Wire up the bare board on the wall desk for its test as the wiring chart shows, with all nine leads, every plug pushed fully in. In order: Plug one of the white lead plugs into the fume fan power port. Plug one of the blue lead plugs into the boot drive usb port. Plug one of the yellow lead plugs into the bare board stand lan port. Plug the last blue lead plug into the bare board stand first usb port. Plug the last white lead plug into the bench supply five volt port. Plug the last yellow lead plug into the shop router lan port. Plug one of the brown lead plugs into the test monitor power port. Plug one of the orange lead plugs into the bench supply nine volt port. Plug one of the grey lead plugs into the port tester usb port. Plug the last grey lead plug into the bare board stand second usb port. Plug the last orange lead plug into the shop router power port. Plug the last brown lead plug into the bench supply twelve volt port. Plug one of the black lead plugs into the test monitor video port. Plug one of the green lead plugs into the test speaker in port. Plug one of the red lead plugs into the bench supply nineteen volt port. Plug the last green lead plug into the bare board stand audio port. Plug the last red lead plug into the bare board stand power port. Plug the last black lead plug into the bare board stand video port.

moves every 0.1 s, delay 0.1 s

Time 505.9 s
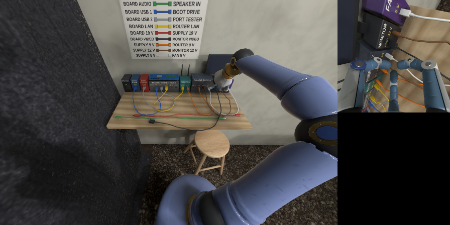C544 R564583396498582557472554421017t500484632i514508632m486508632e574539279 E500544

R450496482491522522500
R449496482490523522500
R449497482489523521500
R449498482488523521500
R449500482488523520500
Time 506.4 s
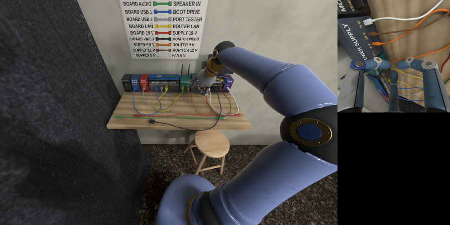C544 R537581386486588545426521437017t500484633i514508632m486508632e561534278 E500544

R449500482487524519500
R449500482487524519500
R450500482486524518500
R450500482485524517500
R449500483485524516500
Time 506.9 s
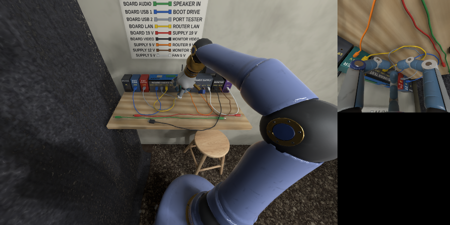C544 R509581376473591532405480476017t500484633i514508632m486508632e550532279 E500544

R450500482484524516500
R450500482483524515500
R450499483483524514500
R449499483482524513500
R450500482482523513500
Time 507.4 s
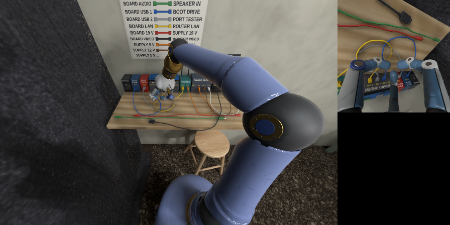C544 R481581366461590518414457529017t500484633i514508632m486508632e545532284 E500544

R452502484482522512500
R455505484483521510500
R463511487485518508500
R468516489487515507500
R471519491488513506500
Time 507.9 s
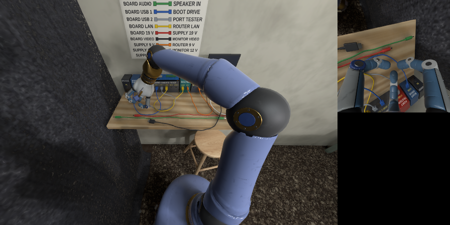C544 R458586358451587507440461569017t500484633i514508632m486508632e541534290 E500544

R473519491488513505500
R474519490488512505500
R475518491489511505500
R484512495493507503500
R494504498498503501500
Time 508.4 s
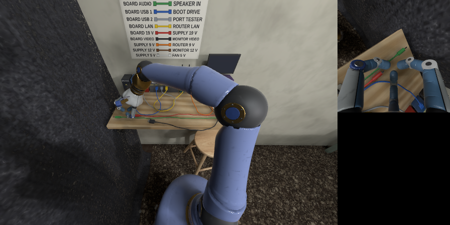C544 R445595353446584500458473587017t500484633i514508632m486508632e537537296 E500544

R500500500
hold
hold
hold
R492505502
R484510504
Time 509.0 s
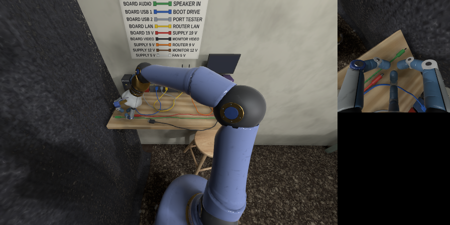C544 R444595353446584501459473587017t500484633i514508632m486508632e537537297 E500544

R482513505
R485512504
R489511502
R493511501
R496510500
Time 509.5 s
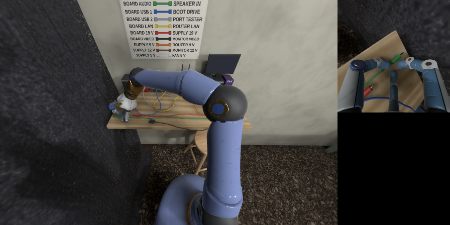C544 R436602355446584500458473587017t500484633i514508632m486508632e533541303 E500544

R498509501t500503500i498499500m502499500
R499505500t500505500i496498500m504498500
R498504501
R497504501t500504500i500500501m503497500
R497504501t500499500i501500500m504497500
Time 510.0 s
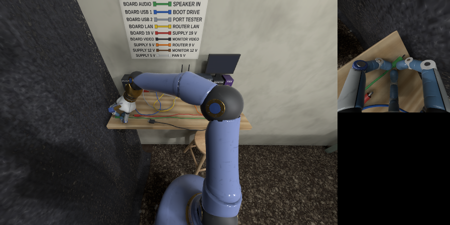C544 R435605355446584500459473587010t500488632i512508632m489507632e532541304 E500544

R496504501
Rm504498500
Ri501500501m502499500
R498503500t500503499i496498498m504498497
R498499500
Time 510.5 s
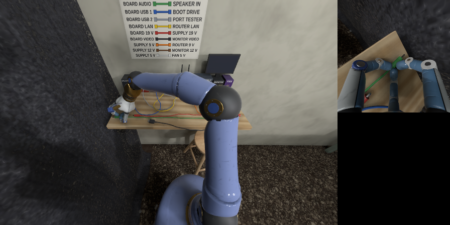C544 R434605355446584500459473587008t500487632i513507632m492505633e531541304 E500544

R498493500
R500485500m503497497
R500481500t500503499i498498499m505496497
R500487500i497498499m505496496
Rt500504498i496498498m506495495
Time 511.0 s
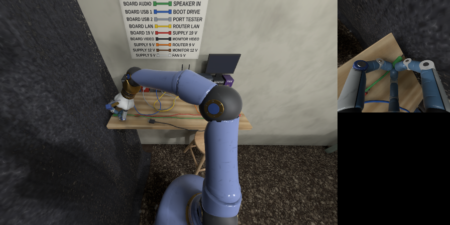C544 R434599355446584500459473587004t500489632i509505630m493505633e531541303 E500544

Rt500505497i496498498m507495494
Rt500506497i496498498m508494494
hold
R500498500500502500500t500507496i495497497m510493492
R499490505498511499500t500505497i498499499m507494494
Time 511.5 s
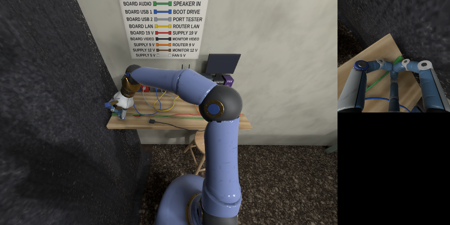C544 R434598355446584500459473587002t500490632i507504629m493506633e531541303 E500544

R499482511496521498500
R498478514496526498500t500505497i497499499m508493494
R498478515497527499500t500506496i496498497m510493492
R498482516497526500500t500508495i494498496m511492491
R498487519498527501500t500509494i493497495m513491489
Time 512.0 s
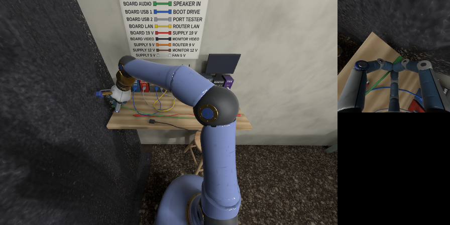C544 R433589362452586516497480598001t500490632i507503629m493506633e525539298 E500544

R497493522499527502500t500510494i492496494m514490488
R497497525499526503500t500510493i491495493m515489487
R498499526499526505500t500510493i490495493
R497500526500526506500m515488486
R497500525500526506500t500511493
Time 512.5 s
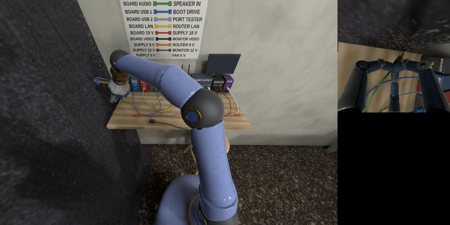C544 R432586375460585535545485588000t500491632i506503630m494506634e517541299 E500544

R497501525500526507500
R498502524501526508500
R498505524502525509500
R498509522503524511500
R499513520503523511500
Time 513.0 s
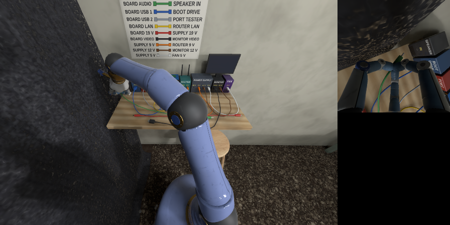C544 R431588389469579552582495557000t500491633i506503630m494507634e510544300 E500544

R500514518502519509500e492505503
R500514518502514507500
R501511518502507504500
R500510516t500510493i491495493m514488487
R500505510t500509493i492496494m513489488
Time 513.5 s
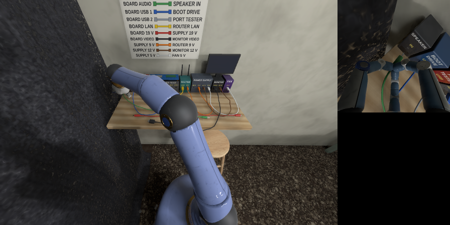C544 R431594399474574562594505534000t500491633i506503630m494507634e506548303 E500544

R500502503t500508494i493497495m512490489
hold
hold
R499500502499505500500
R498500504499508499500
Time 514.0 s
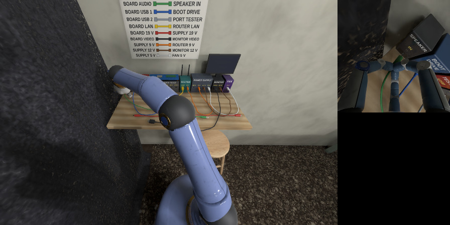C544 R431595401474574562594505534000t500491633i506503630m494507634e504549304 E500544

R498501504499506499500
hold
hold
hold
R500500501
R500500502
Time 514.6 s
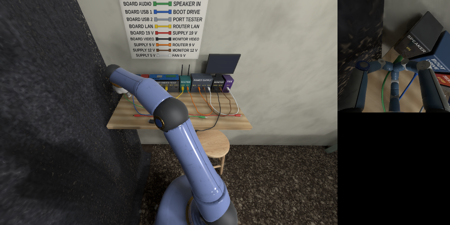C544 R431596402479575563596504527000t500491633i506503630m494507634e502552305 E500544

R500500503500499500500
R500500504
R501500505
R501500505
R501500505
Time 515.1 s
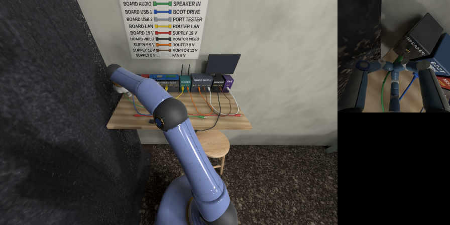C544 R431596404479575563596504528000t500491633i506503630m494507634e501553307 E500544

R500500506
R501500507t500509494
R501500509t500510493i491496493m514489487
R501500509t500511492i490495492m515488486
R502501510i489495492m516488485
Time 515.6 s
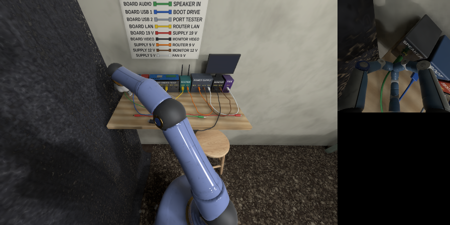C544 R431596407478575563596504528000t500491633i506503630m494506634e500555309 E500544

hold
hold
hold
R500500502
R499499499i490495492
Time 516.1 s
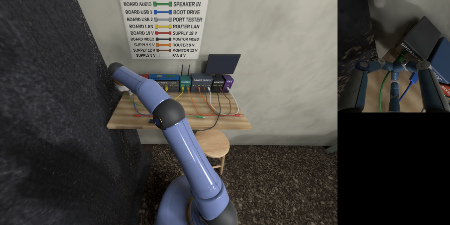C544 R431596408478575563596504528000t500491633i506503630m494506634e500556309 E500544

R499498498t500508494i493497495m511491489
R500496498t500501497i500501499m501496495
R500491495t500496500i505504502m495500498
R501484491t500495500i506504502m494501498
R504476486500498498500m495501498
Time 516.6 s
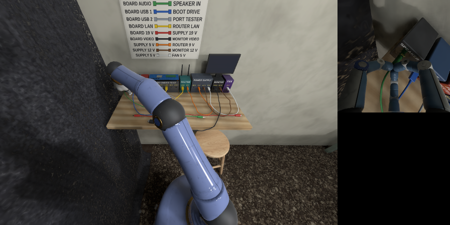C544 R431592406478575563596504528007t500488632i510505631m490506632e501554308 E500544

R511475484500496495500i503502501m497501500
R525480484500491488500t500497500i503502501m497502501
R538487484499485481500m498501501
R546492485498481477500
R549495485497480476500
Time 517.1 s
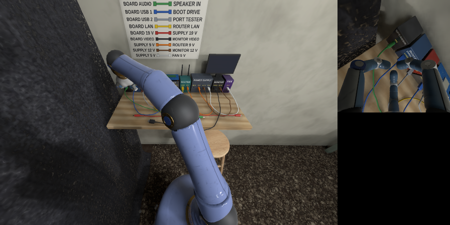C544 R446583397485579559586481547016t500484633i514508633m486508633e510544301 E500544

R551496485496479476500
R551496485495478476500
R552497485494478476500
R551498485493478477500
R551499485492477478500
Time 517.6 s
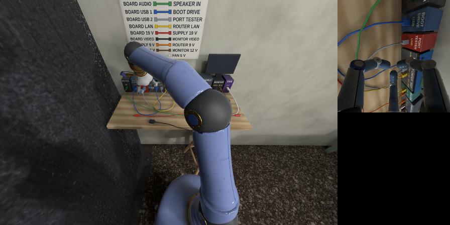C544 R473582389499587549546457578017t500483633i514508633m486508633e523537293 E500544

R551500485492476478500
R551500485491477479500
R551500485490477480500
R552501486489476480500
R551501486489476480500
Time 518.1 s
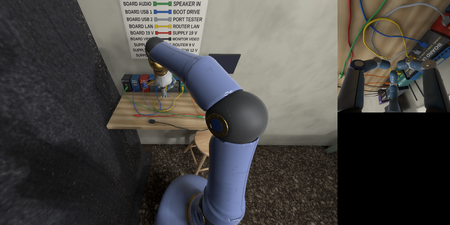C544 R501581380513592538490463592017t500483633i514508633m486508633e531532284 E500544

R551500486488476481500
R551500485487476482500
R551501485486476483500
R551500485485476484500
R552500486485476484500
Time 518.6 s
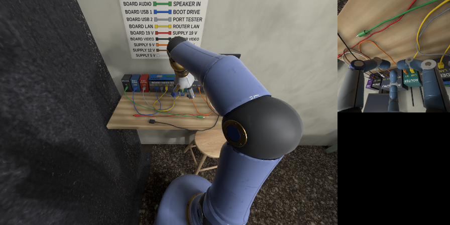C544 R529582372528593526442495581017t500483633i514508633m486508633e535530277 E500544

R551501486484476484500
R551500485483476485500
R550501486483477487500
R546505487483479488500
R541508488485481490500
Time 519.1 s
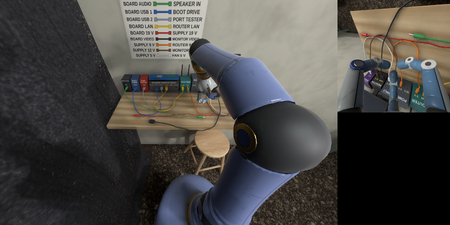C544 R556582364542590514416532544017t500483633i514508633m486508633e538530274 E500544

R536513490487484491500
R531516491488486492500
R528518492488487493500
R529518492488487494500
R529518491488487494500
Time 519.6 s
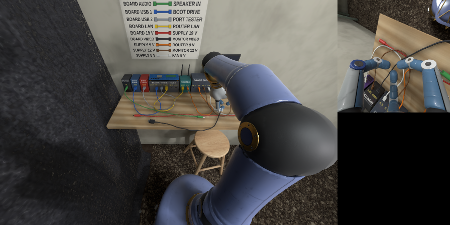C544 R574591359551586506414550510017t500483633i514508633m486508633e539530273 E500544

R527517492489488495500
R516510495493493497500
hold
R500499500
hold
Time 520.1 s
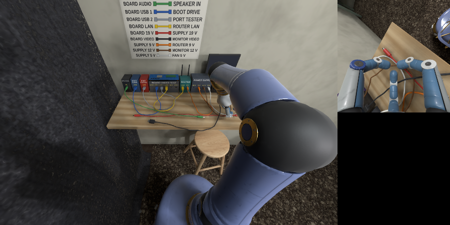C544 R581596356554584503416554495017t500483633i514508633m486508633e540530274 E500544

hold
hold
R515501502500502503500t500498500i502501500m498501500
R530503503500505505500
R536505504500506506500t500498500
R531506503501505506500i501501500m499501500
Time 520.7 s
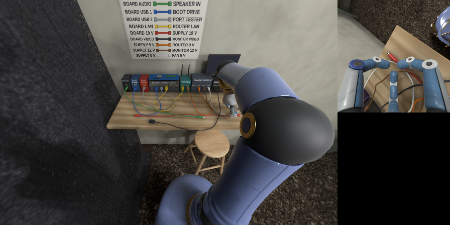C544 R591597358549587500413549500020t500482633i516509633m484509633e543531278 E500544

R521511502501504504500
R511516501
R503517500
R501515500500500500500
R500509500
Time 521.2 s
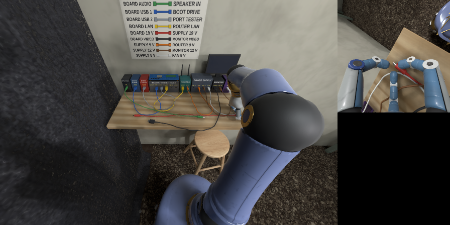C544 R597604358546589499411546503022t500481633i516510633m483510633e545532282 E500544

R500504500
hold
Rt500503500i497499500m501501502
Rt500505500i496498500m503500502
Rt500505500i496498500
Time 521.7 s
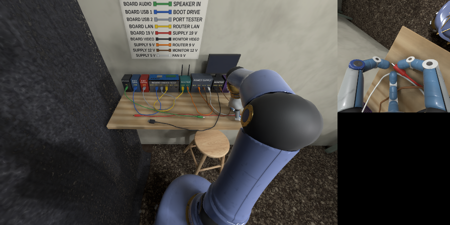C544 R597605358545589499411545504017t500484633i514508633m485507631e545532282 E500544

Rt500505500i496498500m503499501
Ri496498500m504499501
hold
Rt500502498i496498497m503500499
Rt500506496i491495493m509497495
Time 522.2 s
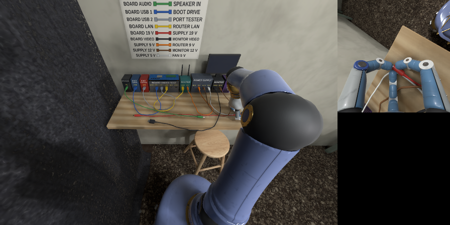C544 R597605358545589499411545504009t500489632i511506633m487505632e545532282 E500544

R501501499t500509494i487493490m512495492
R501498495499502500500t500507496i488494491m512496493
R501496491499505500500t500505497i488495492
R500496486500508500500t500504498i489495492m511496493
R499498483500510500500t500502499i490496493m510496494
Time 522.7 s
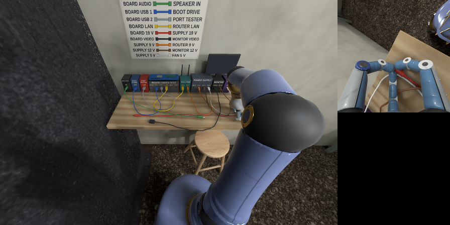C544 R597604355545589496411545509006t500493629i511505633m487505632e545531281 E500544

R500502484500509500500t500502500i491496494m509497495
R500504488500507500500t500501500
R500503493500504500500t500498501i494498496m506499496
Rt500493502i500502498m501502498
Rt500490503i504504500m498504500
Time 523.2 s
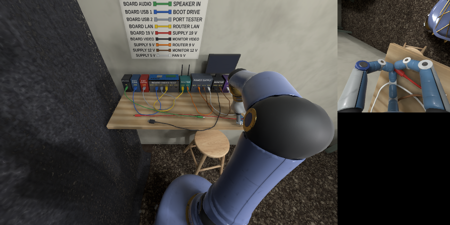C544 R597605349545589491413545519007t500492630i511504633m487505632e544531279 E500544

Ri505505500
Ri505504501m497503501
Rm498501501
Ri502502501
R500498500
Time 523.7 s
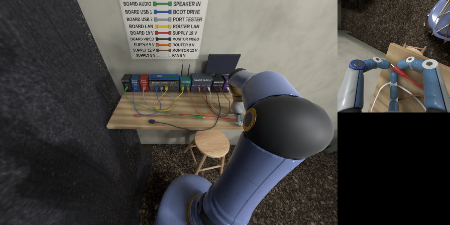C544 R597605349545589491413545519019t500482633i516509632m485509632e544531279 E500544

R498488500m499501501
R495479501499500499500t500501500i499500500m501500500
R485480503499500497500t500503498i497498498m503498498
R476488506499501495500t500501500i498499500m501499500
R469493507499500494500t500501499i498499499m502499499
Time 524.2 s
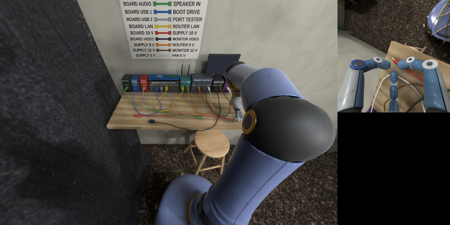C544 R591597350548587490415549519016t500484632i514509632m486508632e543531278 E500544

R468497507498500494500t500499501i500500501m500500501
R479498504499500496500
hold
R500500500
hold
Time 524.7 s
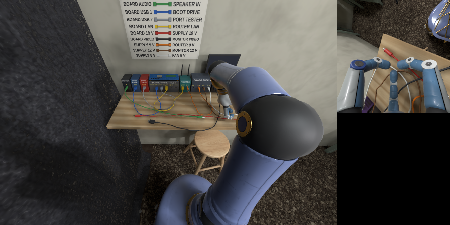C544 R582596352553584489418554518017t500483633i514509633m486508633e541531278 E500544

R501501500
R509507498500499500500
R517514496500498500500
R518516496
R513514497500499500500
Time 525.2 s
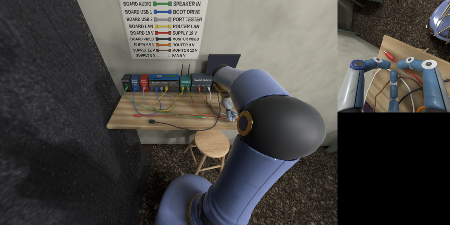C544 R588601351553584490418554516017t500483633i514509633m486508633e542531278 E500544

R508513498
R504512499t500503500i498498500m503498500
R502507500t500505500i496497500m505497500
R504505499t500505500i495498500
Rt500499500i495499500m505499500
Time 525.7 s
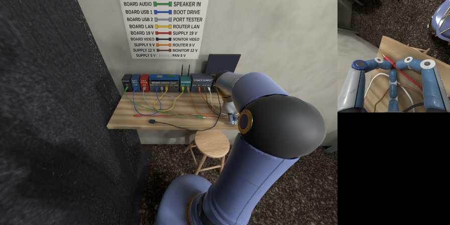C544 R590605351553584491417554516009t500487632i512506633m489505633e542531279 E500544

R504505499t500498501i495498500m505499500
R504505499i500501500m505499500
R504504498m505499500
Rt500501500i497499498m503500498
Rt500502499i494497497m505499496
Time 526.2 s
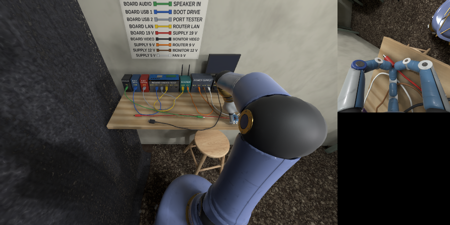C544 R591605351553584491417554516006t500486632i509505632m492503633e542531279 E500544

R503499499
R503494499t500503499m506498496
R502486499t500503499i493497496m507498495
R500481500t500503499i492497495m508497495
R500487500t500503499i492496494m509497494
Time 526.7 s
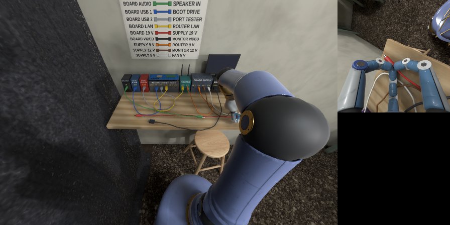C544 R591600350553584490417554516004t500489630i508504633m491503633e542531278 E500544

Rt500503499i491496494m510496494
Rt500503499i490495493m511496493
Rt500503499i489496493m512496492
R502498501t500504498i488495492
R515490503499498500500
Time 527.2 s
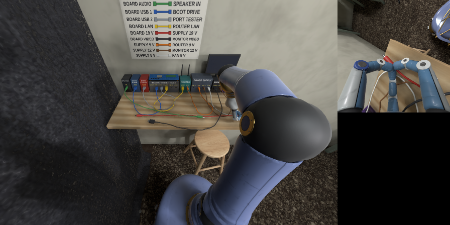C544 R592598351553584490418554516001t500491630i508502633m492501633e542531278 E500544

R530481506499497501500m513496491
R537476507500497502500
R539476507500497501500t500505498i486495490m514495490e514504509
R540478507500497500500t500506497i485494489m516494488
R541481507500497501500t500507496i484493487m517494487
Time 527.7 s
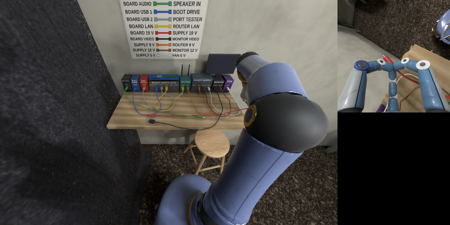C544 R611587354552585492415552511001t500492630i508502633m492501633e548532283 E500544

R541485508500497501500m517493486
R541488509500496500500t500507495i483493486
R530491510500493501500
R514494511500490503500i483493487m518493486
R489499513500485504500t500506497i485494489m516494489
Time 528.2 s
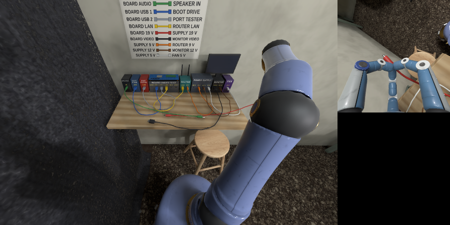C544 R627581359548588497412548501001t500492630i508502633m492501634e557537291 E500544

R470503515499481505500t500504498i487495491m514496491
R460503516499478506500t500505497i486495490m515495489
R459504516500478506500t500507496i485494488m516494488
R459504515501478505500t500508495i483493487m518493486
R458503516501477505500i483492485m518493485
